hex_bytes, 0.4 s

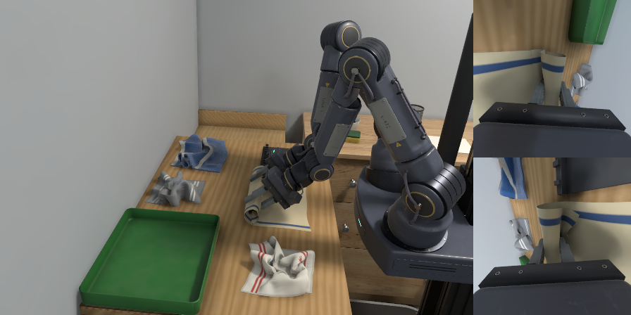R 79 675 1155, -76 64 10, 63 77 -8, 27. L 61 676 1033, -77 64 10, -63 -77 9, 27. Base. Camera 706, 1 46 89, 100 -2 0

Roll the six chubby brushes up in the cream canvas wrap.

7E67EC80C9BE7F9814C6C80E80F8046517FA7F2C77800800800
